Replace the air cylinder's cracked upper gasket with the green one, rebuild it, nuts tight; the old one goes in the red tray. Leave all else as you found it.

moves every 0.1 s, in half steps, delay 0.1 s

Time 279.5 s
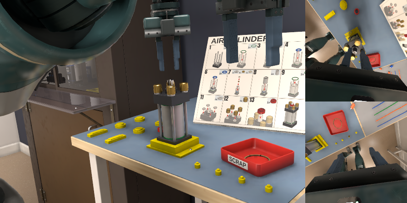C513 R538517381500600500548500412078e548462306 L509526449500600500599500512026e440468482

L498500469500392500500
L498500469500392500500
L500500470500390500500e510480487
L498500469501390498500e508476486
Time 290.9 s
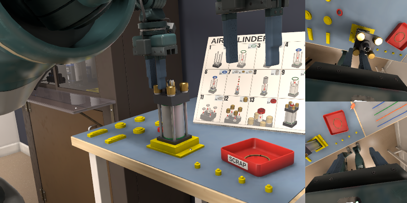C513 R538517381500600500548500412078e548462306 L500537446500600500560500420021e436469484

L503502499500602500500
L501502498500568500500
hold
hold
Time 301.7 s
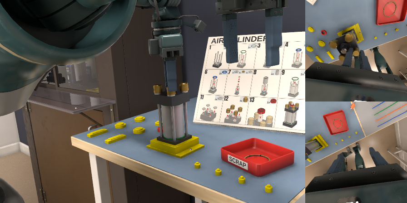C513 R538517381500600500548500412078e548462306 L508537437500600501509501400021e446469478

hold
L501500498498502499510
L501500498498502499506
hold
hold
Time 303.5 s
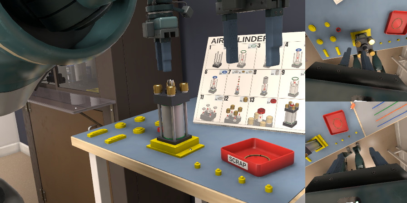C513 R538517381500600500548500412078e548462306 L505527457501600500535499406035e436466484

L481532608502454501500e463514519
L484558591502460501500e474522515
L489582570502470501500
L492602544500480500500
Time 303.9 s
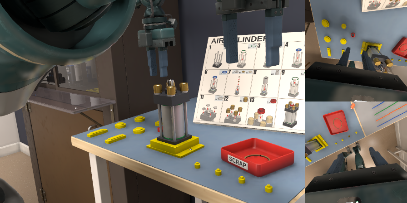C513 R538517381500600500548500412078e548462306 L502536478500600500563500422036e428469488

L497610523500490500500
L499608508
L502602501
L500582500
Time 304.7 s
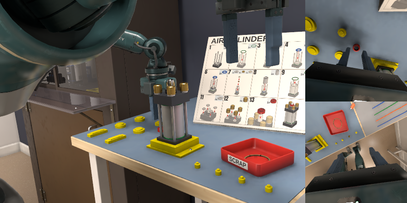C513 R538517381500600500548500412078e548462306 L501569482500600500568500426036e431487488

hold
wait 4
L501516498
L503530499
L501538498e509512495
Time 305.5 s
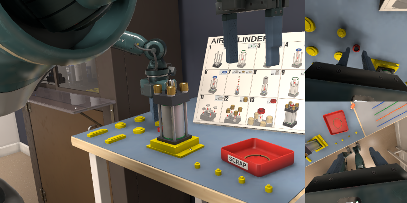C513 R538517381500600500548500412078e548462306 L501571482500600500568500426036e431488488

L502532501
L500518500
L500506500
hold
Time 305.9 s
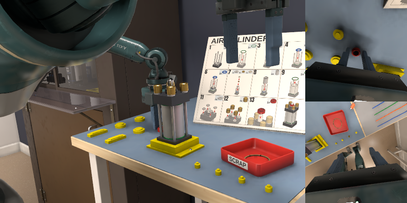C513 R538517381500600500548500412078e548462306 L502576482500600500568500426036e433490487

L500500500500500500489
hold
hold
hold
L500500500500500500497
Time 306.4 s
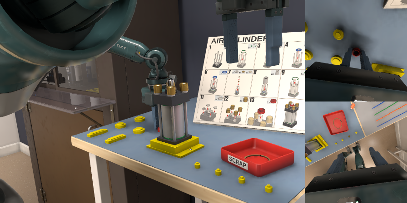C513 R538517381500600500548500412078e548462306 L502576482500600500568500426026e433490487

hold
hold
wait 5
L500486500
L500466500
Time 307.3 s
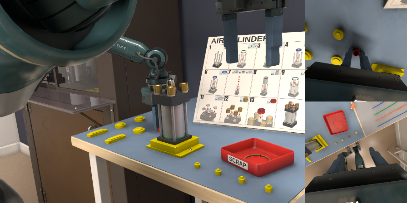C513 R538517381500600500548500412078e548462306 L502576482500600500568500426023e433490487

L500434500
L500410500
L500390500
L502382496500498500500
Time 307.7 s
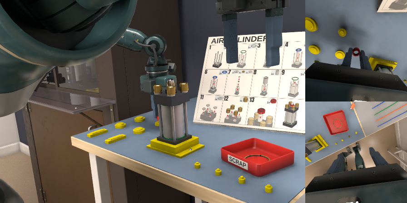C513 R538517381500600500548500412078e548462306 L502564482500600500567500426023e430484489

L502378490500494500500
L503382477500490500500e496438494
L510396452500476500500
L518414425499462502500
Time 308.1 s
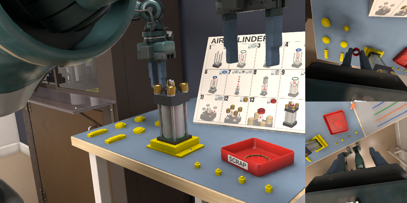C513 R538517381500600500548500412078e548462306 L502539480501600500570500429023e427472489

L522444400499450502500
L525470389500444500500
L523490388500444500500
L520500400498448499500e547480468
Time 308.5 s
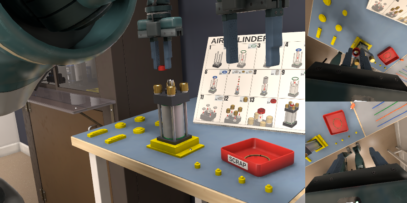C513 R538517381500600500548500412078e548462306 L506527461500600501589500455023e434464484

L514512432498464499500
L507522464500480500500
L503520488500492500500
hold
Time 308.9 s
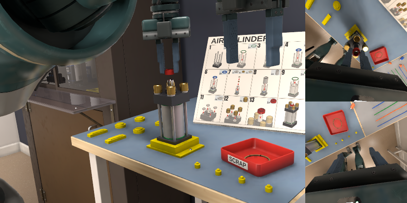C513 R538517381500600500548500412078e548462306 L509529446500600500598500481023e442462479

hold
hold
hold
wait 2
L500504500500504500500
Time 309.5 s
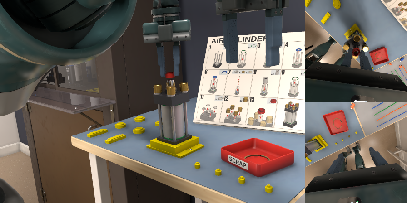C513 R538517381500600500548500412078e548462306 L509530446500600500598500482023e442462479

L499510502500508500500
L499512502500518500500
L500508500500526500500
L500504500500520500500
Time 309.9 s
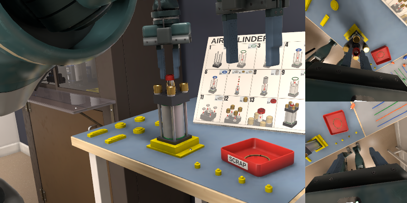C513 R538517381500600500548500412078e548462306 L509531446500600500596500473023e442463479

hold
hold
hold
L500502500500500500490
L500500500500500500490
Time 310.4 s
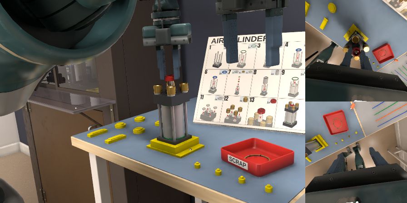C513 R538517381500600500548500412078e548462306 L509532446500600500594500467025e442464479

L500500500500500500490
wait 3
L500504500500524500500
L500508500500548500500
L500512500500562500500
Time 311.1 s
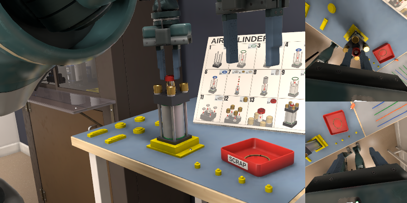C513 R538517381500600500548500412078e548462306 L509532446500600500592500462025e442464480

L500512500500564500500
L500514500500546500500
L500516500500522500500
L500512500
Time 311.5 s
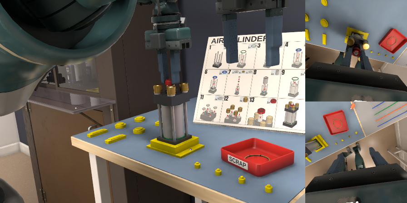C513 R538517381500600500548500412078e548462306 L509534446500600500570500428025e442468480

L500506500500502500500
hold
hold
L500504500
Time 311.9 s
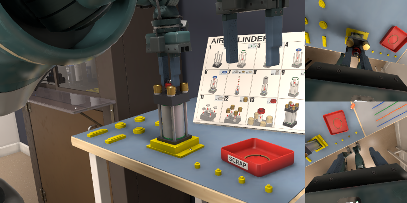C513 R538517381500600500548500412078e548462306 L509536446500600500567500426025e442469481

L500508500
L500512500
L500514500
L500518500
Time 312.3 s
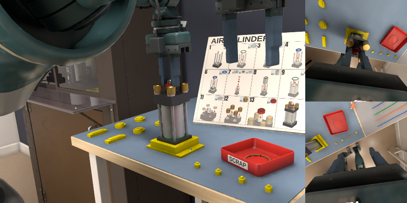C513 R538517381500600500548500412078e548462306 L509536446501600500567500426025e442469481

L500522500
hold
L501522498
hold
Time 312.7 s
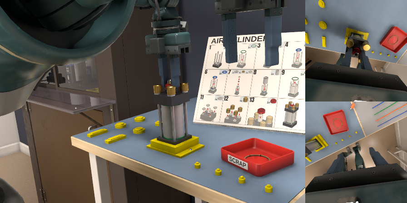C513 R538517381500600500548500412078e548462306 L509537446501600500567500426025e442469481

hold
L501514498
L501508498e503496497
L501502498
L501498498
L501496498
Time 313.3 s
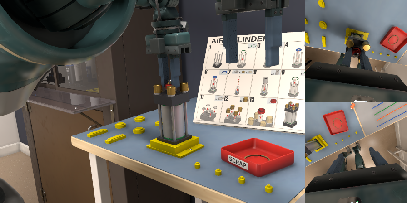C513 R538517381500600500548500412078e548462306 L509537446501600500567500426025e443468480

hold
hold
L501496498500500500515
hold
hold
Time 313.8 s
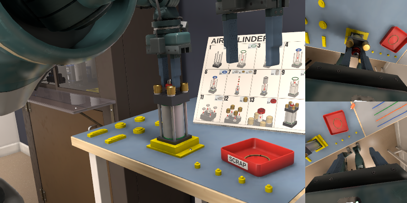C513 R538517381500600500548500412078e548462306 L509536446501600500567500426032e443468480

hold
L499494502
L499482502
L497460503
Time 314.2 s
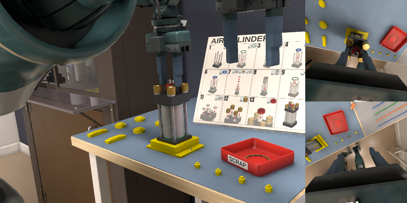C513 R538517381500600500548500412078e548462306 L509536446500600500567500426040e443468480

L489440506
L466440518
L434462537
L410482550
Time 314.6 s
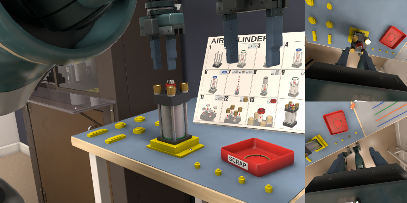C513 R538517381500600500548500412078e548462306 L504525448501600500567500426040e438463482

L402490555e394492537
L402490555
L402488555
L402490555
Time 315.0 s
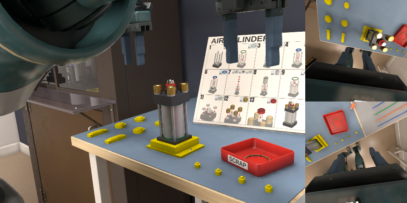C513 R538517381500600500548500412078e548462306 L484522460501600500567499426040e417462489

L402490555
L402490555
L402488555
L406490551e398520484
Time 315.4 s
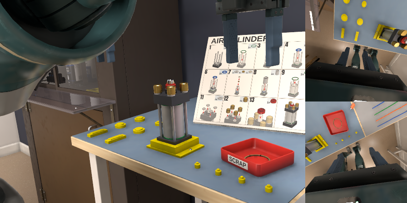C513 R538517381500600500548500412078e548462306 L464520471501600500567499426040e394466492

L414492547
L431494538
L451494527
L471496516501500503500
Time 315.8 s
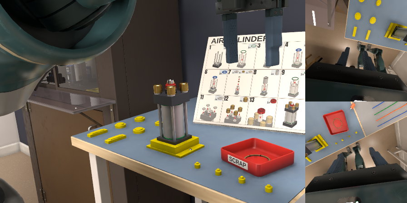C513 R538517381500600500548500412078e548462306 L448518480501600500567499426040e374471488

hold
hold
hold
hold
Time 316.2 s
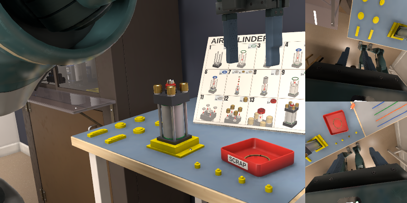C513 R538517381500600500548500412078e548462306 L446517481500600500567500426040e371472487

hold
hold
hold
hold
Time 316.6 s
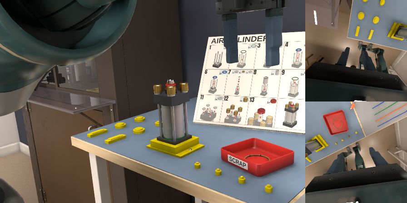C513 R538517381500600500548500412078e548462306 L446517481500600500567500426040e371472487

hold
hold
hold
hold
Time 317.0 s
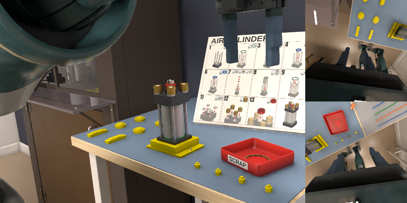C513 R538517381500600500548500412078e548462306 L446517481500600500567500426040e371472487

done
